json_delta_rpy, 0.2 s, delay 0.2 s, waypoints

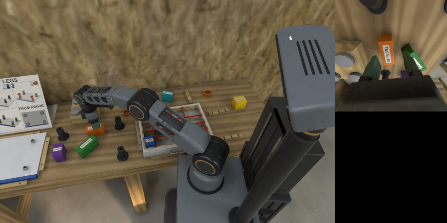R 610 -263 110, 0 0 -100, -45 89 0, 56. Base. Camera 192 444 957, 4 -69 -73, -100 -5 -1

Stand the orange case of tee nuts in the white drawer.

{"arm": {"position": {"x": 17.2, "y": -4.1, "z": -15.5}, "rotation": {"roll": -0.3, "pitch": -0.5, "yaw": -3.9}}}
